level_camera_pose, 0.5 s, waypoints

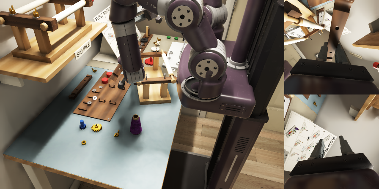R -49 420 1154, -91 41 0, -34 -74 -58, 50. L -53 475 850, -14 25 96, -78 -62 5, 27. Base. Camera 700, 1 63 78, 100 -1 0
R488605539409541500466426442050 L487619463486525596422438505027 B500500500

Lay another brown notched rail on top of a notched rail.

R495604508420534450469406486050 L509600473526496596440421512000
